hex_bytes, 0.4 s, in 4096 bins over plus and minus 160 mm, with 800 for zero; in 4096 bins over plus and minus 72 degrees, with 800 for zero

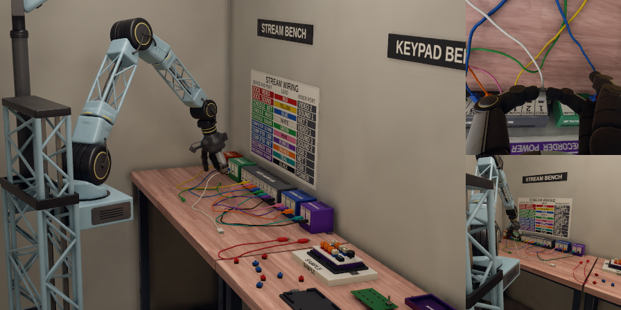R -44 739 2888, 25 95 17, -40 -6 92, 11, tips 0 -20 159, 30 95 176, 0 14 161, -30 95 176. Base. Camera 818, 0 23 97, 100 -1 0

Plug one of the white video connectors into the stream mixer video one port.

75481B9C57FA8047F0FFF800800800800800800800800800800800800800800800
